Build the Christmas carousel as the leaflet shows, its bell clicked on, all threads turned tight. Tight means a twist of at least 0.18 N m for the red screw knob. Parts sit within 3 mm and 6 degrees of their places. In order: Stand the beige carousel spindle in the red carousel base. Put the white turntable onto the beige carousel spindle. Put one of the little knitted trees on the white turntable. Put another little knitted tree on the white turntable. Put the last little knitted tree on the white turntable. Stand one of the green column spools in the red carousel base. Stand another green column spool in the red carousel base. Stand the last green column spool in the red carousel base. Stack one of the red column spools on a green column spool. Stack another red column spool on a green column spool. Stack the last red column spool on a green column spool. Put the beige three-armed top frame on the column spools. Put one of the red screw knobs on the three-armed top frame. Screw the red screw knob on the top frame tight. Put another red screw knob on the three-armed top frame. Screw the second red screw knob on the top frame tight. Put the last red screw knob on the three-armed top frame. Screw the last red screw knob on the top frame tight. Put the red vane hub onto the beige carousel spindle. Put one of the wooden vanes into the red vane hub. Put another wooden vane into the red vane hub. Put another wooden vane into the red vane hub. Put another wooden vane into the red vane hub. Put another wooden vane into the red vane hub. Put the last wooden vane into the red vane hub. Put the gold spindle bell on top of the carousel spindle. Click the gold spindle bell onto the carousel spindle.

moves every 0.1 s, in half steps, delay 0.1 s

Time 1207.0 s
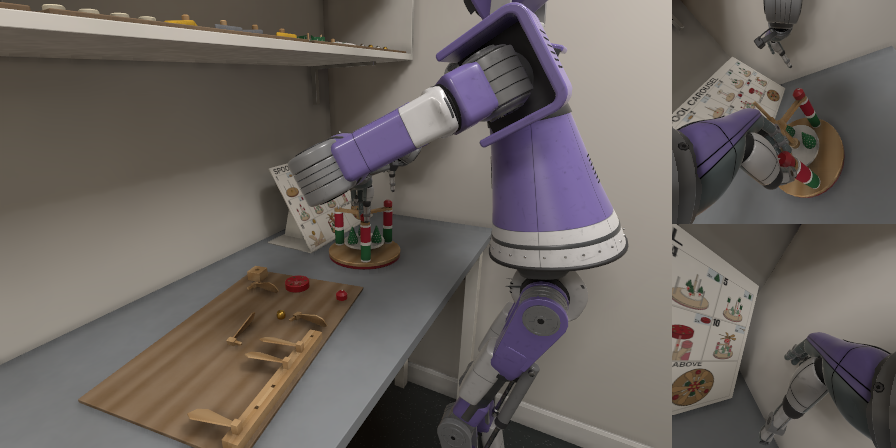C519 R544580606495591542488458590096t515488623i521606624m504606625r487607622e598492575 L516584509502600500485500401020t516470624i524436625m506435625r490459561e489525415

L496500502502580500500t499481494i499507498m500509497
L496500502502580500500t498484495i499505498m500507497r500499498
L498498502502584500500t498486496m501507498r500499498
L498500504502594500500t497487497i499505499m501506498
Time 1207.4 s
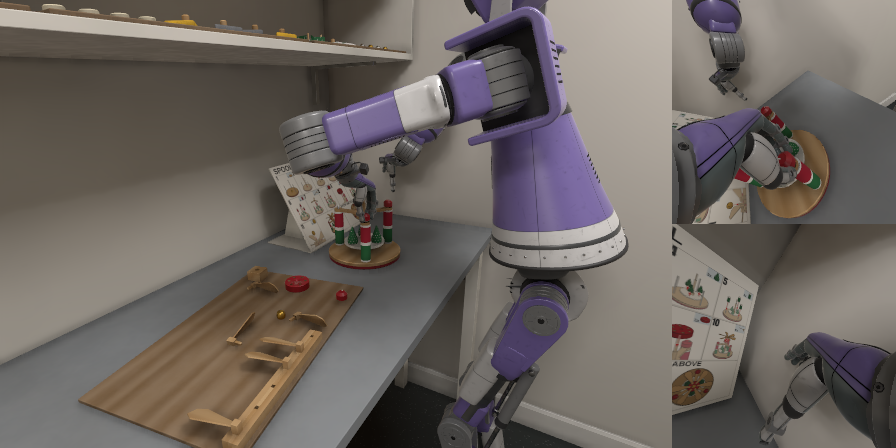C519 R544580606495591542488458590096t515488623i521606624m504606625r487607622e599492575 L515584509501600500431501428020t516470624i524436625m506435625r490458558e488521424

L498500504502600498500r500499499
L500500504502602498500t497488497e520498595
L502500504502606500500t497490497i498505498m500506498
L502500502502606502500t497492498i499503499m500505499
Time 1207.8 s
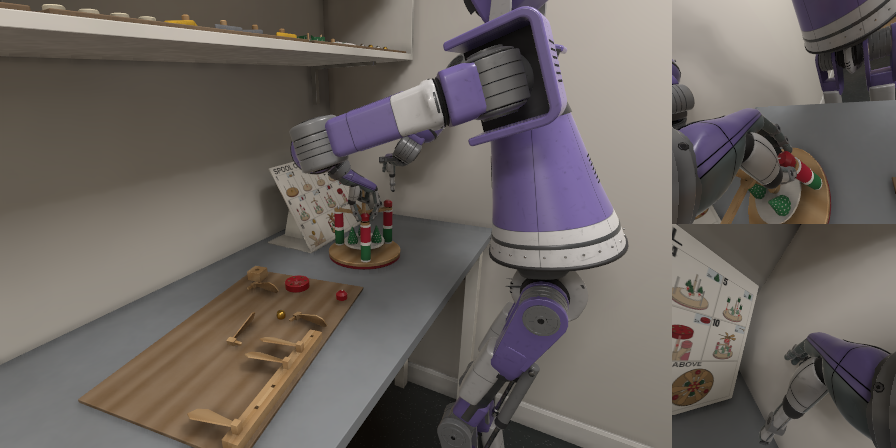C519 R544580606495591542488458590096t515488623i521606624m504606625r487607622e599492575 L515584509502600501400503495021t516470624i524436625m507435625r490457556e492522443

L502500502502604502500t497493498m500504499e538486590
L502500502502606502500m500505498
L502500502500592502500
L502500502498554500500
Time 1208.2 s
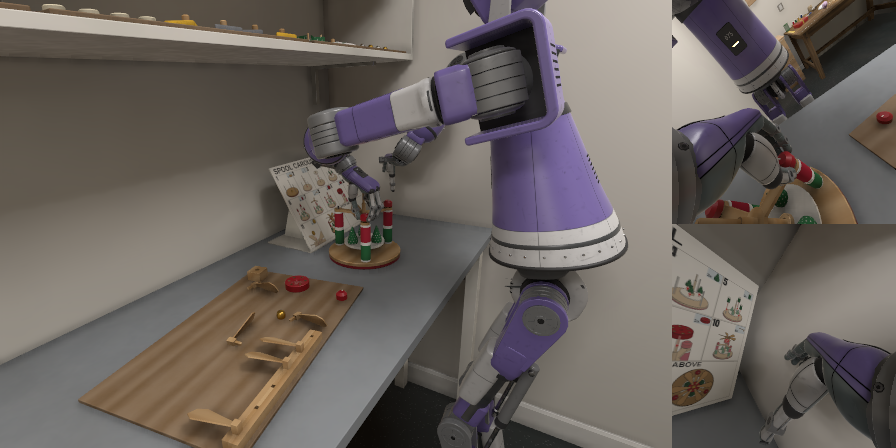C519 R544580606495591542488458590096t515488623i521606624m504606625r487607622e599492575 L515584510502600502425501567022t515471624i524435625m507435625r490457556e499520460

hold
Lt498491497
hold
Lt498490497i499504499
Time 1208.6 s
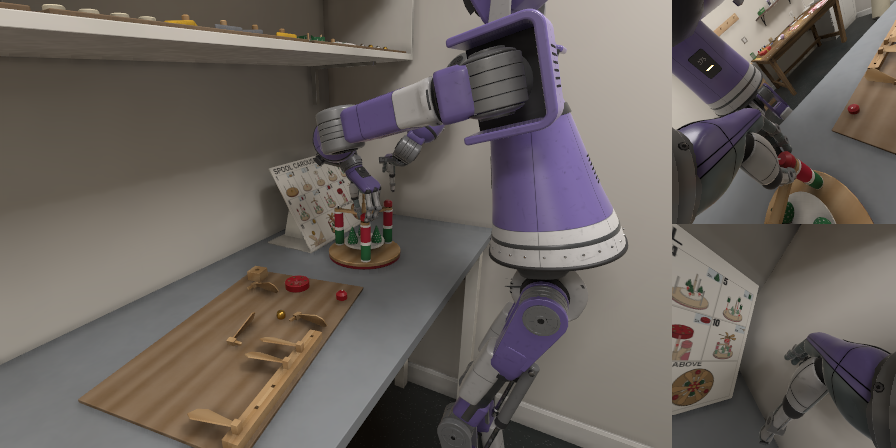C519 R544580606495591542488458590096t515488623i521606624m504606625r487607622e599492575 L515584510503600500436501576022t515471624i524435625m507435625r490457556e500519461

Lt499490498m500505498
L502500500500494500500t499495499i500502499m500502499
L502500500500482500500t500501500i500499500m500499500e493496490
L502500500500454500500t500501500
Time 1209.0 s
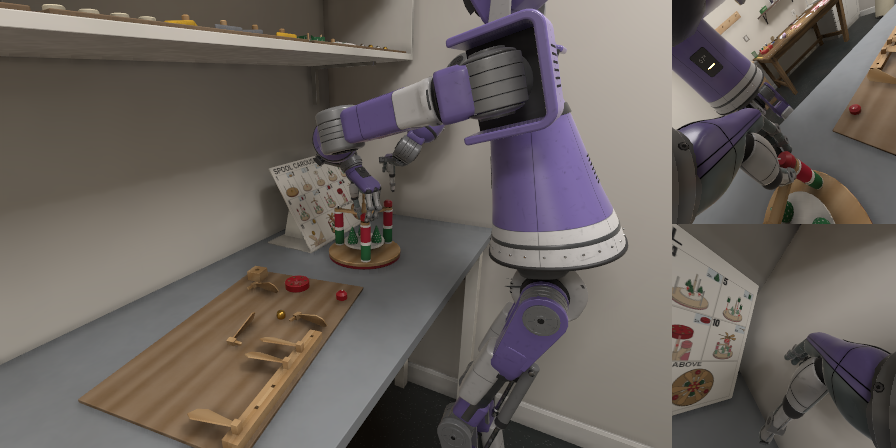C519 R544580606495591542488458590096t515488623i521606624m504606625r487607622e599491575 L515584510502600500431501572023t515472624i524435625m507434625r490457556e500519460

L500500500500420500500t500502500i500498500m500498500
L500500500498402498500t500502500i500498500m500498500e463514424
L498500498498398498500i500498500m500498500
L498500498498394498500
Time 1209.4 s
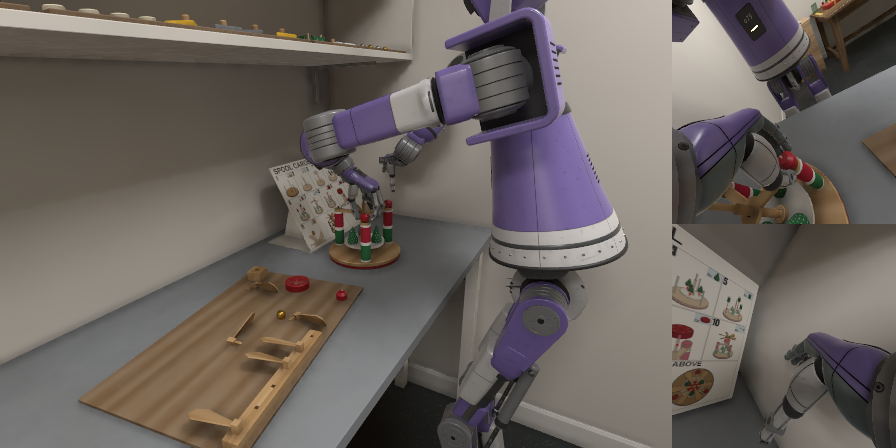C519 R544580606495591542488458590096t515488623i521606624m504606625r487607622e599492575 L515584510502600500401502512028t515475624i524432625m507432625r490457556e493522445

L500500500498396498500m500499500r500501504e472504402
L500500500498394498500i500499500r500501505
L500498498500396498500t500501500r500501505
L500500498500402500500r500501505e485482425
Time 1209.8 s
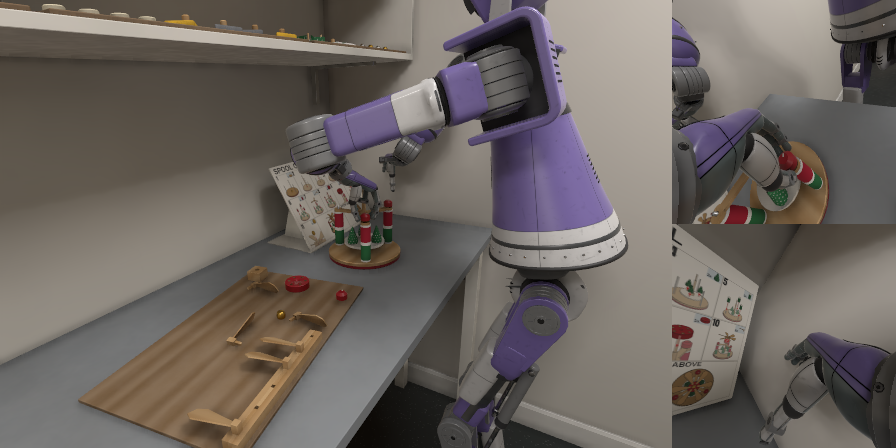C519 R544580606495591542488458590096t515488623i521606624m504606625r487607622e599492575 L515584510502600500422501437029t515475624i524431625m507431625r490458561e488522425

L502500498500414500500r500501505
L504500500500418498500e503512454
L504498500500418498500e519560459
L502500500500414498500e536592468
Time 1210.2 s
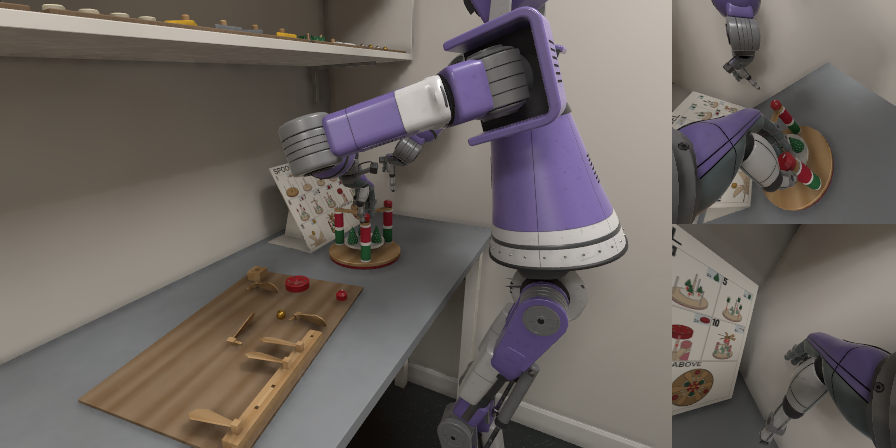C519 R544580606495591542488458590096t515488623i521606624m504606625r487607622e599491575 L516584510503600500475501403030t514476624i524431625m507431625r490459566e489525415

L498502500498406500500e541592487
L496498502498400502500
L498500502498394502500
L498500502498394500500
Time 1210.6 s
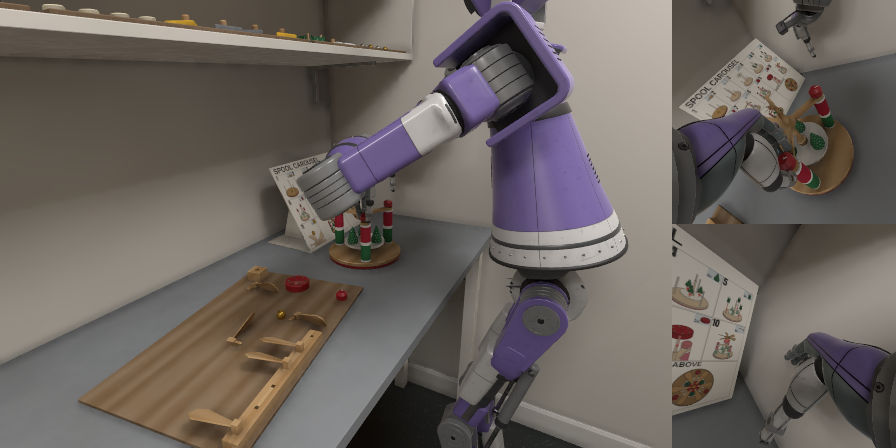C519 R544580606495591542488458590096t515488623i521606624m504606625r487607622e599491575 L516584510503600501547499412030t514476624i524431625m507431625r490459566e497542417

L500500500498426500500
L502500498498468502500
hold
hold
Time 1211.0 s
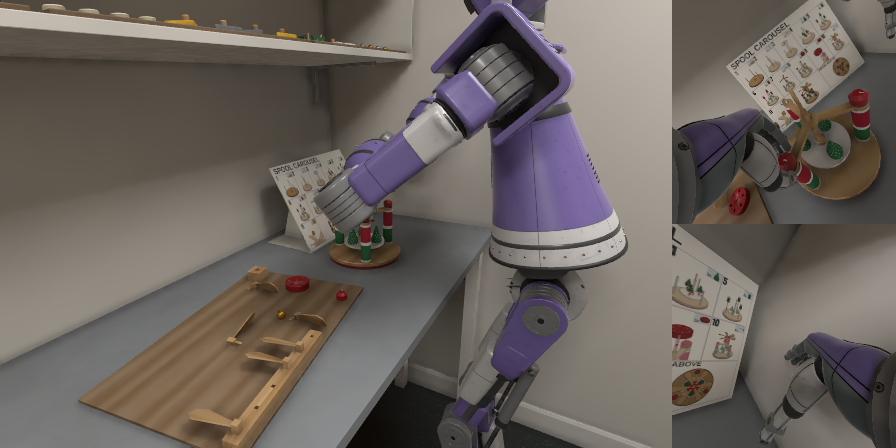C519 R544580606495591542488458590096t515488623i521606624m504606625r487607622e599491575 L516583510503600501574499433030t514476624i524431625m507431625r490459566e502548424

L500500500498506500500t501499500m499501500
L500500500500510500500t501495500i500504500m499505500
L498500500500512500500m500505500
L500502500500522500500t500496500i500504500
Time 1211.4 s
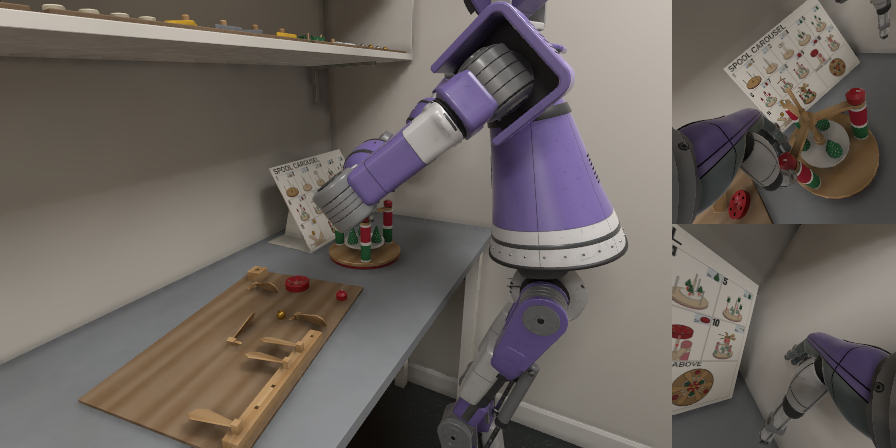C519 R544580606495591542488458590096t515488623i521606624m504606625r487607622e599491575 L515584510503600501570499428024t515473624i524434625m506434626r490459566e501547423

L500502500500554500500t500495499i499501500m500502499e474466466
L500502500502588502500t501485496i499505499m500506497r500500498
L500500500502602500500t502477492i498508497m499510495r500500497
L500500500502604500500t501480493m500509496
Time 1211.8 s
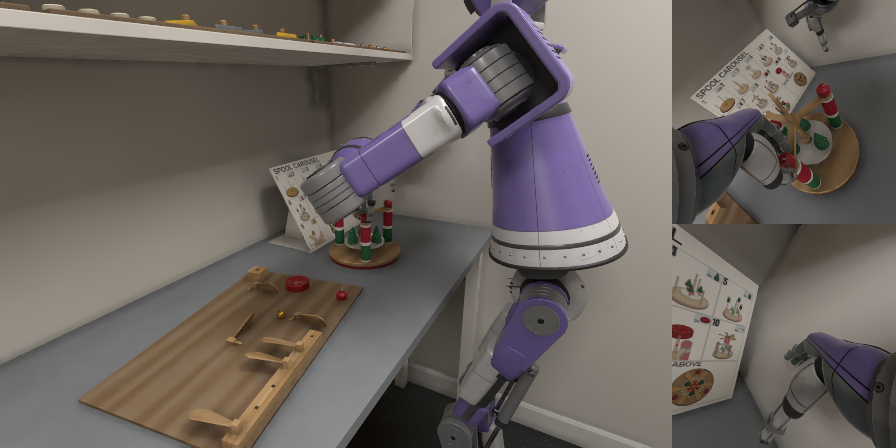C519 R544580606495591542488458590096t515488623i521606624m504606625r487607622e599491575 L516584509502600499520499402021t516471624i524436625m506435625r490459564e494538415

L500500500504596498500t500481494i499508498m500510497r500500497e464428498
L500498500504586498500m500510497r500500497e463416520
L498498502502580500500t500481494
L498498502502582500500t500482495r500500497
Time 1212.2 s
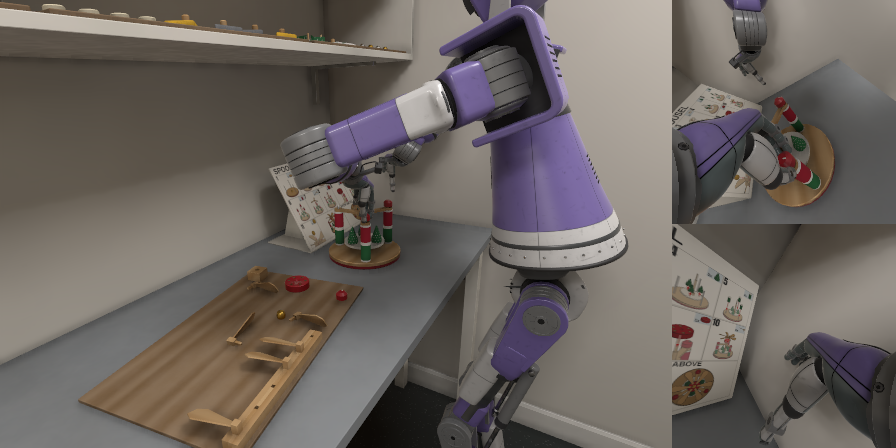C519 R544580606495591542488458590096t515488623i521606624m504606625r487607622e599492575 L515584509502600500454501411020t516471624i524436625m506435625r490459561e488523417

L498498502502586498500t499484495i499506498m500508497
L500500502502592500500t499487496i499505498m500507497r500499497
L500500502502598500500t498489497i499504499m500506498
L500500502502604500500t498490497i499504499r500499498e518496595
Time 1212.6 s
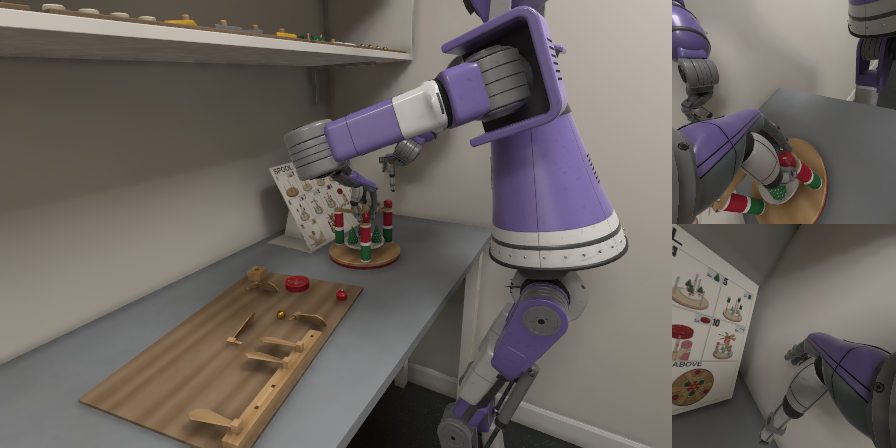C519 R544580606495591542488458590096t515488623i521606624m504606625r487607622e599492575 L515584509502600501408502461021t516471624i524435625m506435625r490458557e490525431

L502500502502604500500r500499499
L502500502502604502500
L502500502500604502500r500499499e536484594
L502500502500604502500
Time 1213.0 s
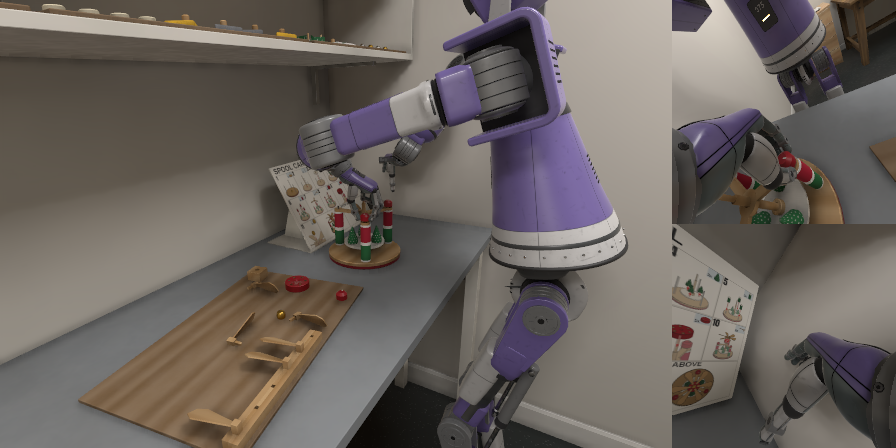C519 R544580606495591542488458590096t515488623i521606624m504606625r487607622e599492575 L515584510503600502408502538021t516471624i524435625m506435625r490457556e495522451

L502498502500594502500
L502498502500560502500t497488497m500507497
L502498502498524502500
Lt497489497
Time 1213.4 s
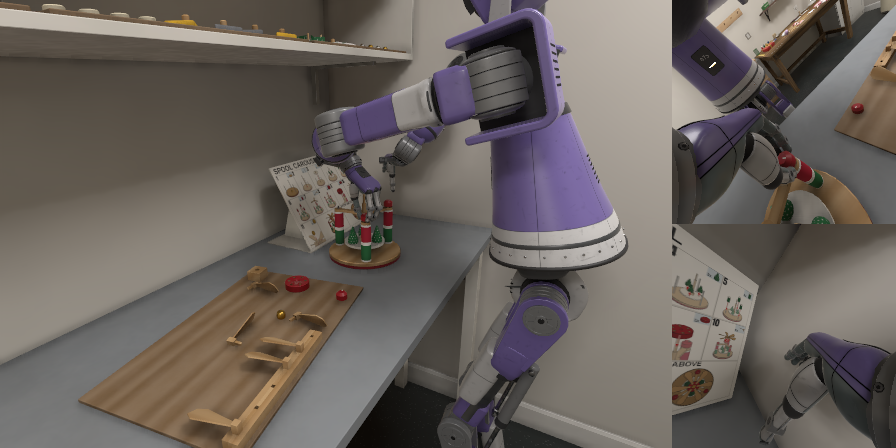C519 R544580606495591542488458590096t515488623i521606624m504606625r487607622e599492575 L515584510503600501434501575021t516471624i524435625m506435626r490457555e500521460

hold
Lt498490497
L502500500500498500500t498493498i500503499m500506498
L502500500500490500500t499498500i500501500m500502500
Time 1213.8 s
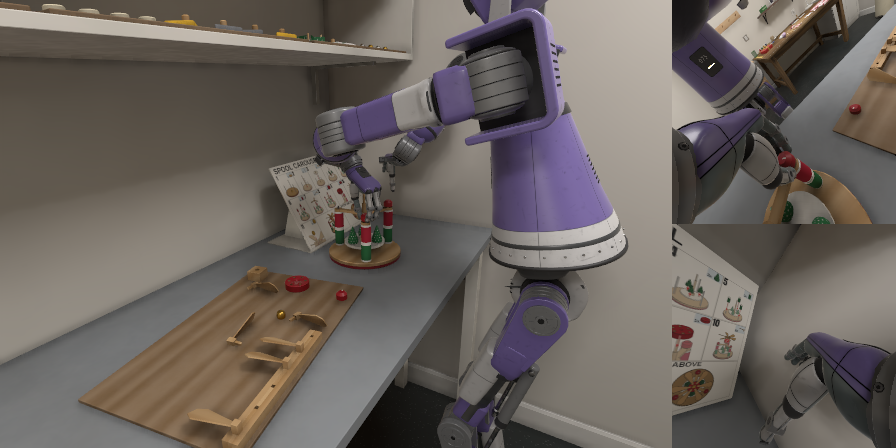C519 R544580606495591542488458590096t515488623i521606624m504606625r487607622e599492575 L515584510502600501434501575021t515471624i524435625m506434626r490457555e500521461

L500498500500476500500t500501500i500499500m500499500
L500500500500444500500t500501500i500498500m500499500e480504465
L500500500498412498500t500501500i500498500m500498500
L498500498498396498500t500502500i500498500m500497500e463514418
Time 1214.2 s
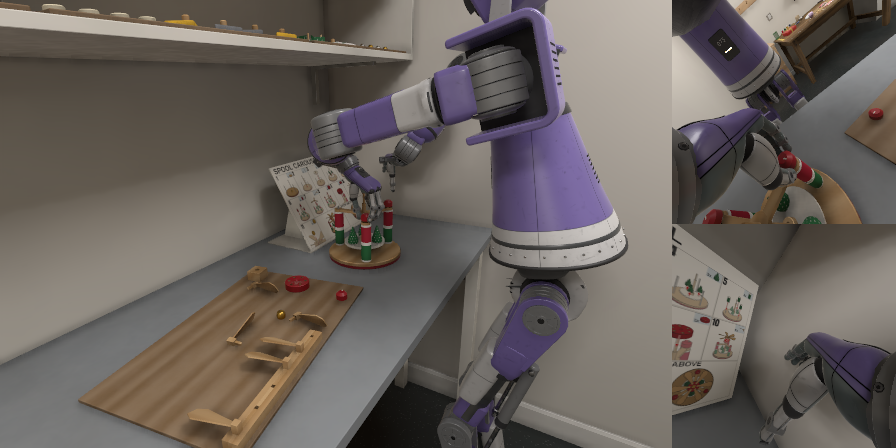C519 R544580606495591542488458590096t515488623i521606624m504606625r487607622e599491575 L516584510502600501409501542025t515473624i524433625m506433626r490457555e496522453

L500502498498396498500i499498500
L500500500498396498500t500502500i500499500r500501502
L500500498498396498500r500502504e474504403
L498500498498394498500t500501500r500502506
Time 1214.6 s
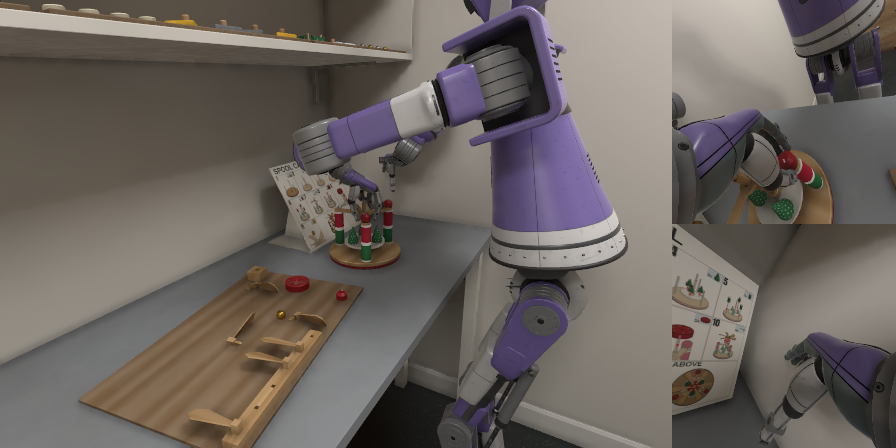C519 R544580606495591542488458590096t515488623i521606624m504606625r487607622e599492575 L515584510502600500406502465029t515475624i524431625m506430626r490458557e490524433

L500500498500398498500t500501500r500502506
L500500498500404498500r500501506
L502500498500414498500
L504502500498416500500i500499500e511532457
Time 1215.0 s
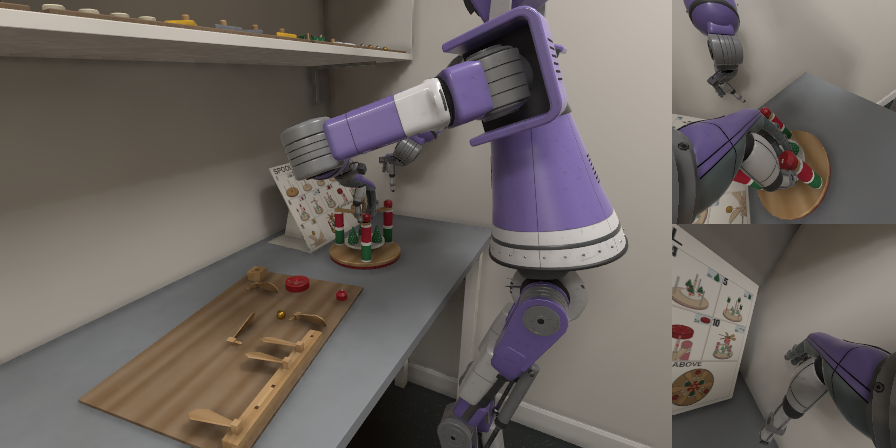C519 R544580606495591542488458590096t515488623i521606624m504606625r487607622e599492575 L515584510502600500453501412030t515475624i524431625m506430626r490460565e488522418

L504500500498412500500r500500501e530576464
L498500500498406500500
L496500500500400500500
L498498502500396500500
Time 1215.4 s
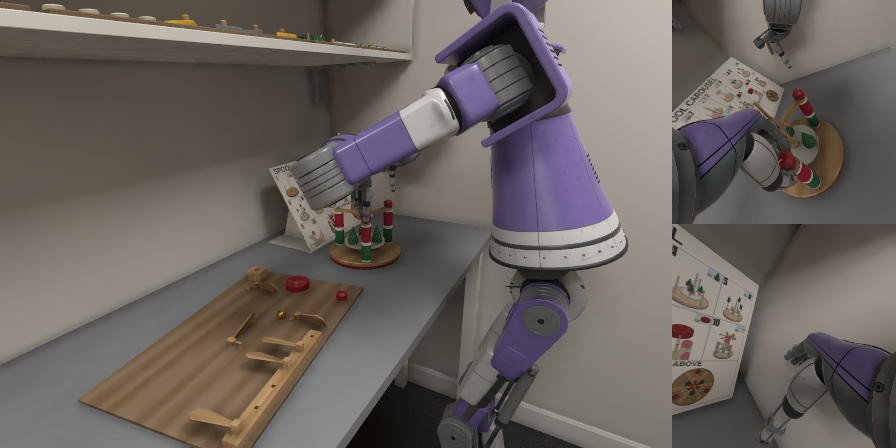C519 R544580606495591542488458590096t515488623i521606624m504606625r487607622e599491575 L516584510503600500521500402030t515475624i524430625m506430626r490460566e494537414

L500500500498396500500
L500500500498406500500
L500500500498444502500
hold
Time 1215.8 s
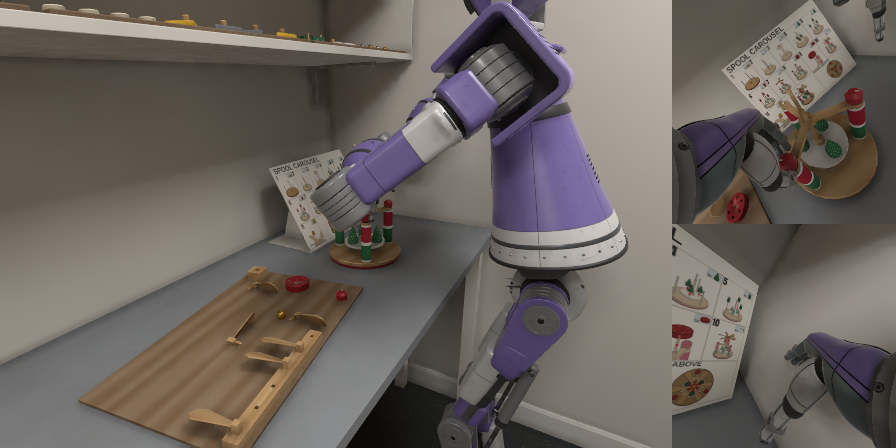C519 R544580606495591542488458590096t515488623i521606624m504606625r487607622e599492575 L515583510503600502574499433031t515476624i524430625m506430626r490460566e501547424

hold
hold
hold
L500500500498504500500t500496500i500504500m500505499
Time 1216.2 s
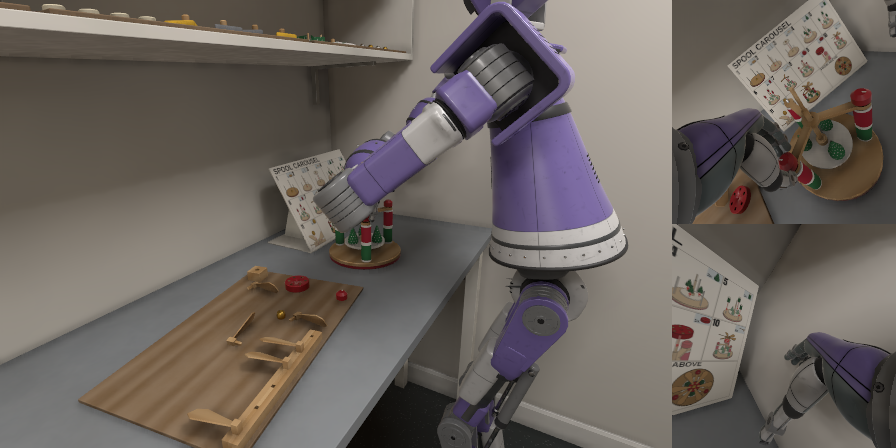C519 R544580606495591542488458590096t515488623i521606624m504606625r487607622e599492575 L515584510502600501575499433031t515476624i524430625m506430626r490460566e501548424

L500500500500508500500t500495500i500505500
L500500500500514500500i500505500
L500502500500522500500t501493498i499502499m500502499
L498502500500554500500t501485495i499505498m500505497r500500497
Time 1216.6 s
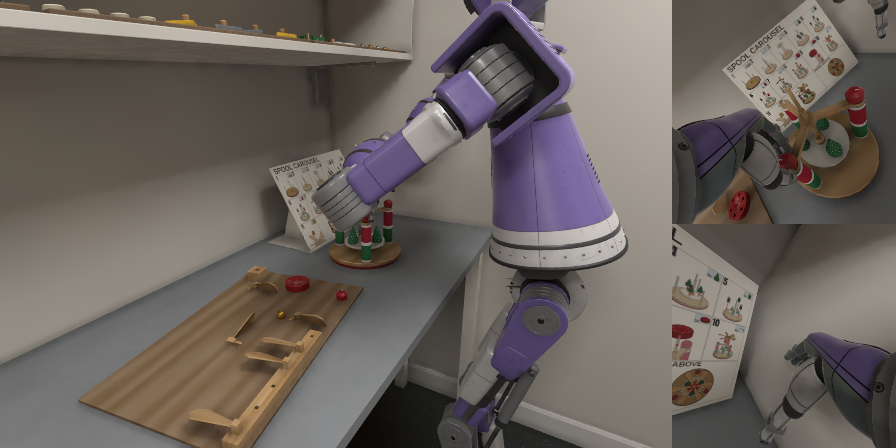C519 R544580606495591542488458590096t515488623i521606624m504606625r487607622e599492575 L516584510502600501567499425024t515473625i524435625m506435625r490460566e500546422

L498502500502586500500t501481494i499506498m500507497
L498500500504600500500t501478493i499508498m500508497r500500497e461438452
L498500500504602500500t501475491i498510497m500511496r500500497
L498500500502596500500e466428498
